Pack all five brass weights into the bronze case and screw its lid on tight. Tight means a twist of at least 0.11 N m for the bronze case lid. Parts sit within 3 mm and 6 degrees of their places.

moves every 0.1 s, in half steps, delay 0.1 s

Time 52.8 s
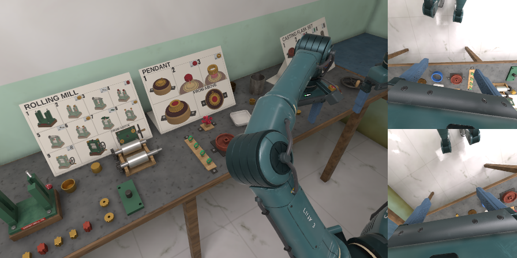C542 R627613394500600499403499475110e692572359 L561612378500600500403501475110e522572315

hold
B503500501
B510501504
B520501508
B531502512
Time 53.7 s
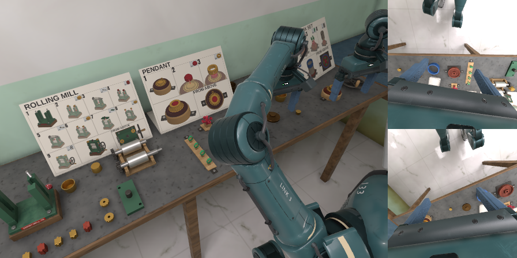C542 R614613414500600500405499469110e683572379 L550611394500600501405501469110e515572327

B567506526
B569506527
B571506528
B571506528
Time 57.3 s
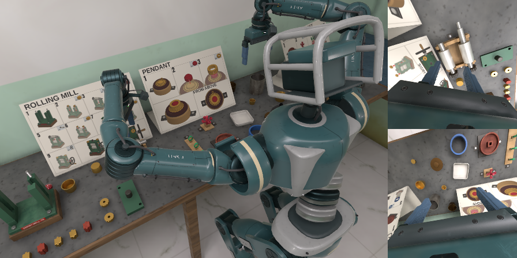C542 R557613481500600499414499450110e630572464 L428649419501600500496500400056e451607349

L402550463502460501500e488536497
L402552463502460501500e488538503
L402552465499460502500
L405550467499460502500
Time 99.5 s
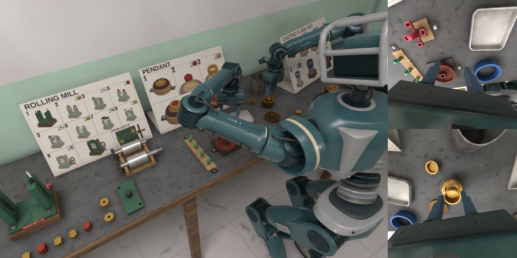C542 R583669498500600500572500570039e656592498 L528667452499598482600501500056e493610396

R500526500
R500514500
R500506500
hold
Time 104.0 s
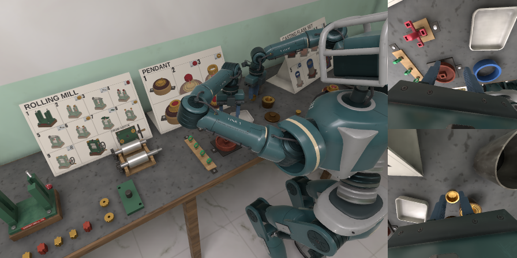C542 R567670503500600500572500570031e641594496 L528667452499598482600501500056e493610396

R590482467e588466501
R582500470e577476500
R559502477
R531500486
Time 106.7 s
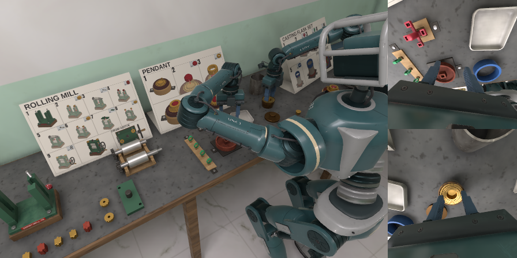C542 R584673498500600500572500569041e655592498 L528667452499598482600501500056e493610396

R588488444500518500500e578468479
R597498439500518500500
R597506439500518500500
R593516442498518499500e582506490
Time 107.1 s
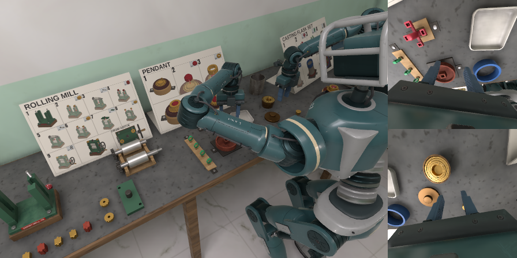C542 R602669487499600501581500559041e675586493 L528667452499598482600501500056e493610396

R572528454498516499500e560522504
R540540475498512499500e526530514
R513536491498508499500e502528519
R503520499e497524516
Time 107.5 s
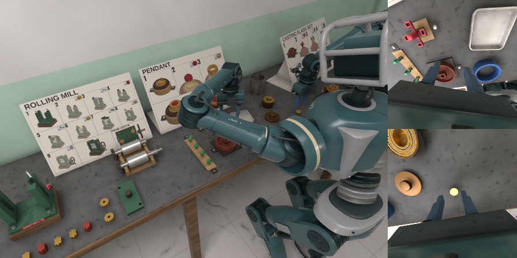C542 R615675479499600500587501550041e682591495 L528667452499598482600501500056e493610396

R500506500e499516511
hold
hold
hold
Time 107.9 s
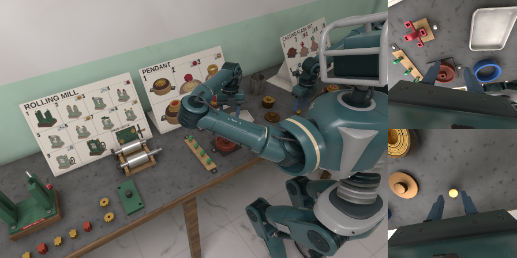C542 R615677479499600500587501549041e682593496 L528667452499598482600501500056e493610396

R502512501501500498500
R502522501
R503526499
R503520499
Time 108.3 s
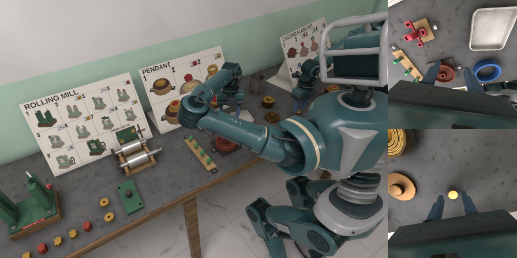C542 R615680479500600500587500549041e681593497 L528667452499598482600501500056e493610396

R501512498
hold
hold
R499500502500500500460
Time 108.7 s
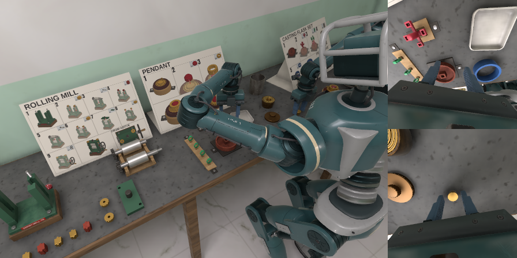C542 R615682479500600500587500549041e680594498 L528667452499598482600501500056e493610396

hold
hold
hold
hold
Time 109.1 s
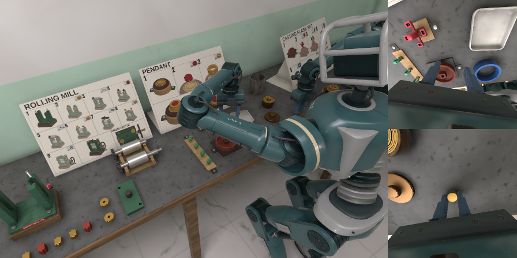C542 R615682479500600500587500549022e680594498 L528667452499598482600501500056e493610396

hold
R501496498
R501476498
R497452501
R483430512
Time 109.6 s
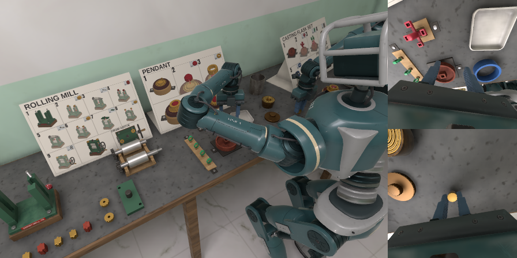C542 R615679479500600500587500549022e681594498 L528667452499598482600501500056e493610396

R463424523
R435450536
R412482547e419488509
R400502555
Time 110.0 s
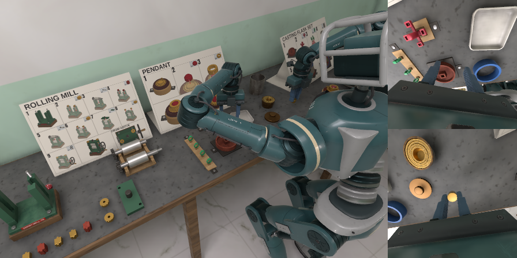C542 R605667484500600500587500549022e679590496 L528667452499598482600501500056e493610396

R402504554
R423504543
R446502530
R473502516
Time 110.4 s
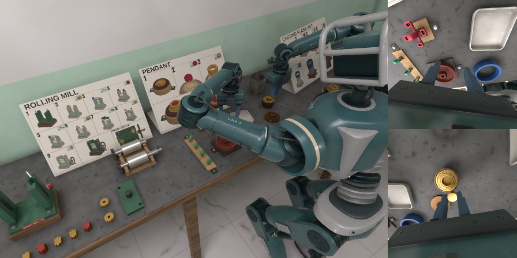C542 R587667494501600499587500549022e661591498 L528667452499598482600501500056e493610396

R490502507502500501500
hold
hold
hold
R492506512
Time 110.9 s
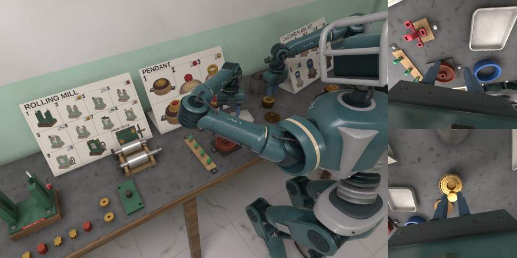C542 R585667495500600500587500549022e657592499 L528667452499598482600501500056e493610396

R487516523
R489528519
R495532511
R498528504
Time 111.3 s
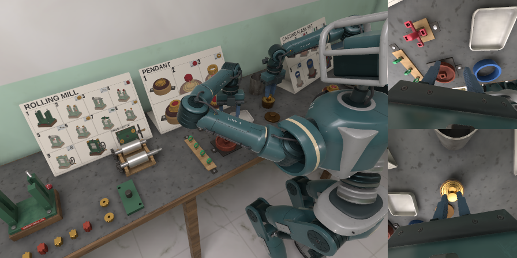C542 R583671498500600500587500549022e655594500 L528667452499598482600501500056e493610396

R500522500
R500514500
hold
hold
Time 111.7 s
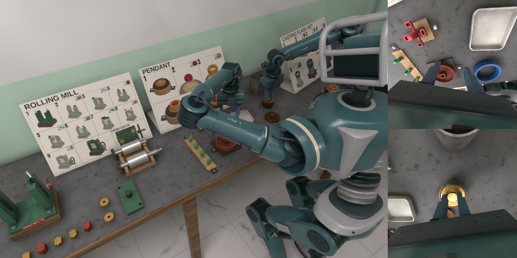C542 R583675499500600500587500549022e654596501 L528667452499598482600501500056e493610396

hold
hold
R500500500500500500510
hold
hold
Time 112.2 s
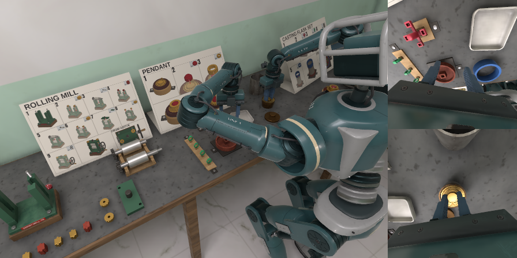C542 R583676499500600500587500549026e654596501 L528667452499598482600501500056e493610396

hold
R500488496500498500519
R501468489500494500500
R501462465500488500500
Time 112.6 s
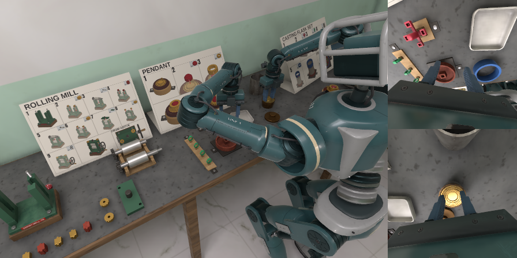C542 R583675499500600500587500550041e654596501 L528667452499598482600501500056e493610396

R498472428500480500500e493472481
R497490402500476500500e481472478
R497502393500474500500
R499516411498478499500
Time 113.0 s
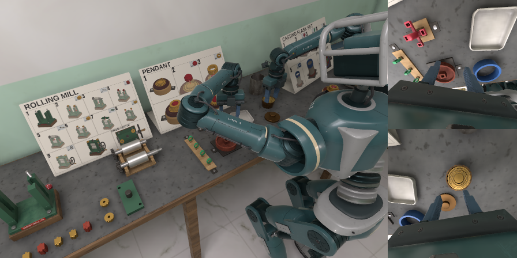C542 R583669483500600501578500562051e652590496 L528667452499598482600501500056e493610396

R499532449498484499500
R500534480498490499500
R500520496
hold
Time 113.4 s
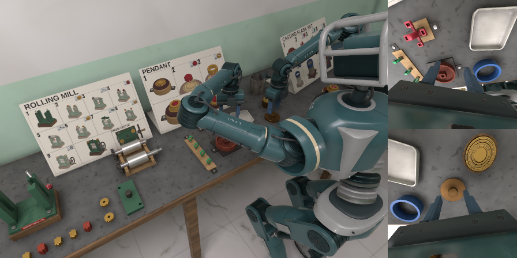C542 R583675473501600500571500570051e648591496 L528667452499598482600501500056e493610396

hold
hold
hold
R502514501
R504528502501500503500
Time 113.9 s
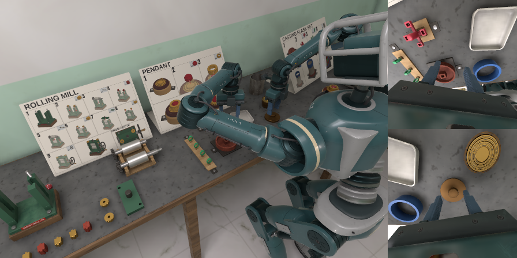C542 R583676473500600500571500570051e648592497 L528667452499598482600501500056e493610396

R504534500
R502530501500500500460
R500520500500500500460
R500508500500500500460
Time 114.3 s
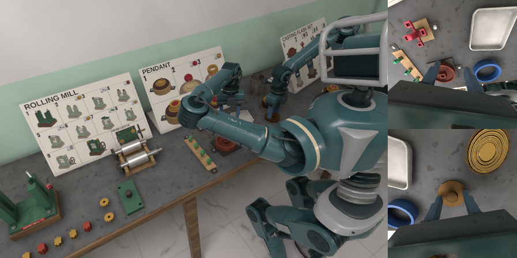C542 R583682473500600500571500570040e647594498 L528667452499598482600501500056e493610396

R500500500500500500460
R500498500
hold
R500494500
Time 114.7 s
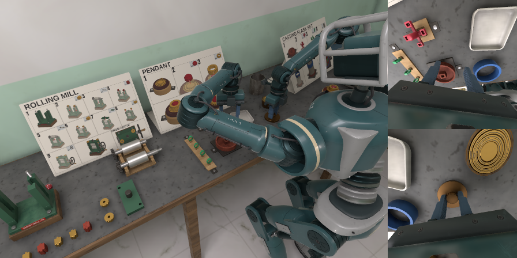C542 R583682473500600500571500570027e647594498 L528667452499598482600501500056e493610396

R500478500500492500500
R500458500500482500500
R500434504500458500500
R501422512500432500500
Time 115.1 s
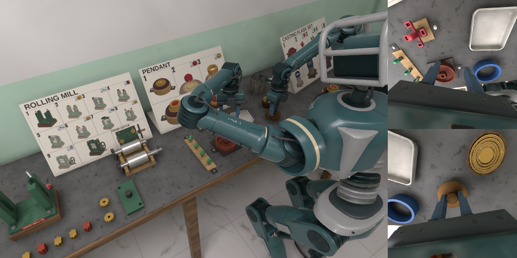C542 R583676473500600500565500576027e648593498 L528667452499598482600501500056e493610396

R504440535500420500500e535506510
R507468556500422500500
R508490559499438497500
R507500547501456498500
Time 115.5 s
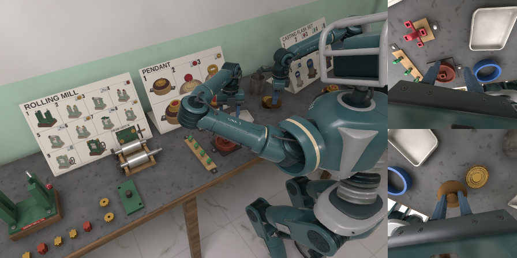C542 R584666483500600499512501599027e657596501 L528667452499598482600501500056e493610396

R503502526500476500500
hold
R499500502
R500500500502500501500
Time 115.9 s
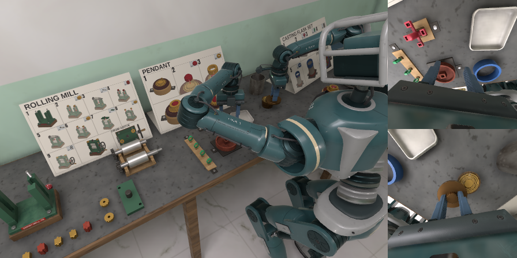C542 R585666487500600499501501600027e658598502 L528667452499598482600501500056e493610396

hold
R500498500
hold
hold
R497504521
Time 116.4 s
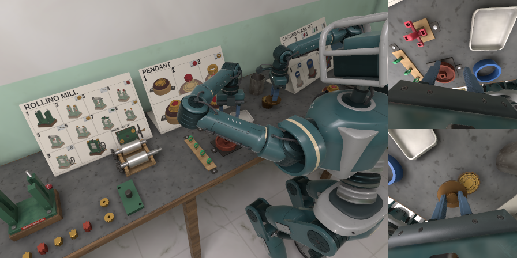C542 R585666487499600500501500600027e658598502 L528667452499598482600501500056e493610396

R494510541
R493516554
R493518552
R497520536
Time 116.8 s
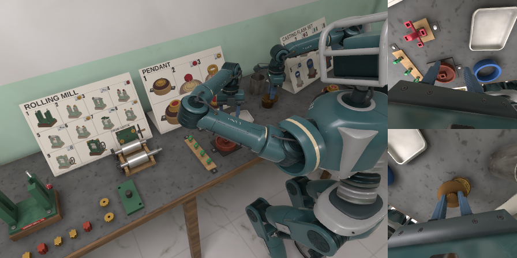C542 R584669495499600500501500600027e658600503 L528667452499598482600501500056e493610396

R500522515
R499520502
R500516500
hold
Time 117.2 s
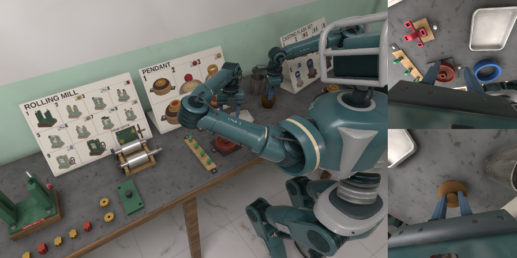C542 R583673498499600500501500600027e658603504 L528667452499598482600501500056e493610396

hold
hold
R501502498498524499500e495490496
R501502498500550500500
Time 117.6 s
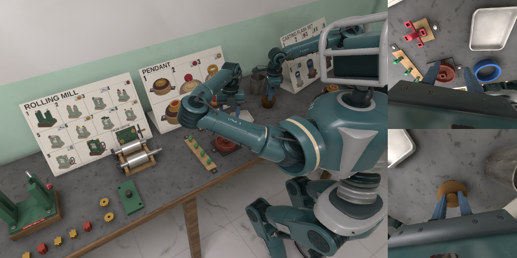C542 R583673498499600500502500600027e657604504 L528667452499598482600501500056e493610396

R501502498500578500500
R501502498500596500500
R501502498500606500500e492478488
R501502498500606500500
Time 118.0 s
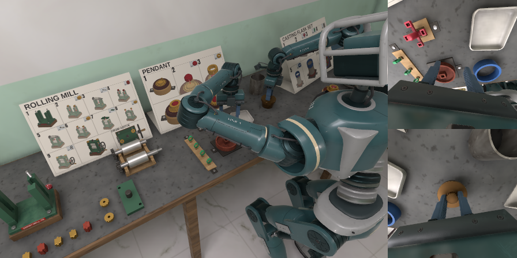C542 R583673498499600501565500576027e656599502 L528667452499598482600501500056e493610396

R501502498499606502500
R501502498499608502500e492474483
R501502498499608502500
R500502500500608500500
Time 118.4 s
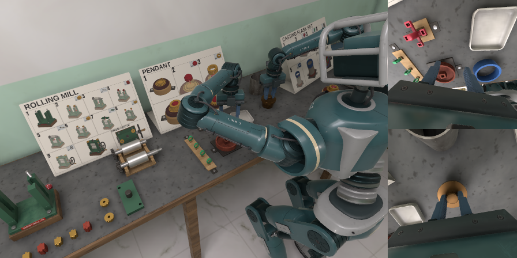C542 R583673498500600501600500509027e655594499 L528667452499598482600501500056e493610396

R502502501499606502500
R502500501499606502500
R503500499499608502500e494482489
R502500501500604500500
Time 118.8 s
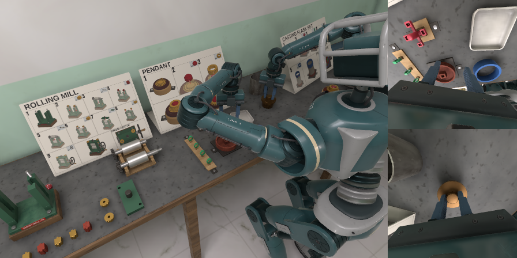C542 R583673498500600500584500445027e653590496 L528667452499598482600501500056e493610396

R501498498500588500500
R501498498500568500500
R501498498502538501500
hold
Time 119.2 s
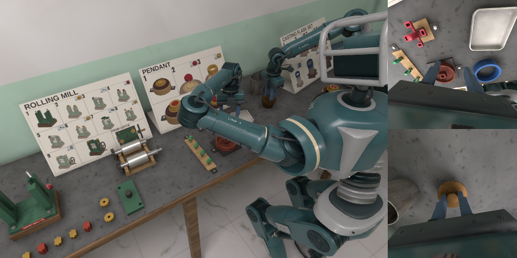C542 R583674498500600500540500408027e651586494 L528667452499598482600501500056e493610396

hold
R498498499
R498498499500498500513
hold
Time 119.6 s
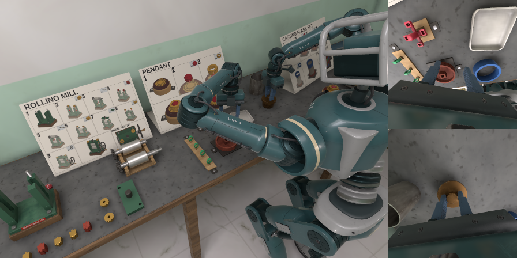C542 R583673498500600500538500408031e651586493 L528667452499598482600501500056e493610396

R500500500
hold
R500500500500496500500
R500498500500474500500
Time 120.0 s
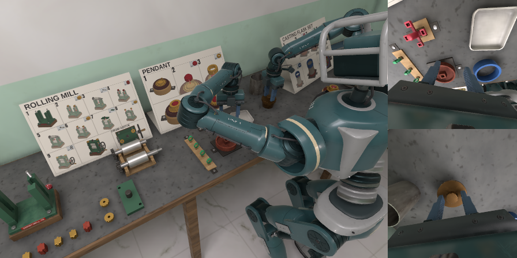C542 R583673498500600500539500408040e651586493 L528667452499598482600501500056e493610396

R500498500500448500500
R500500500500416500500
R500500500500394500500
R499500502501386498500
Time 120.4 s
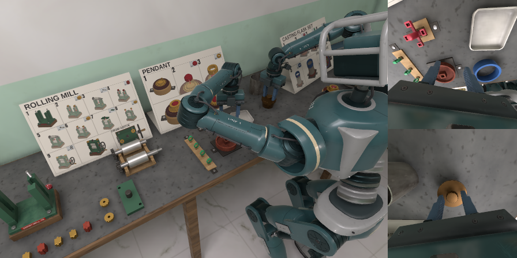C542 R583673498500600500575500434040e653588495 L528667452499598482600501500056e493610396

R500500500501384498500
R500500500498382499500
R500500500498382499500
R499500502500382500500
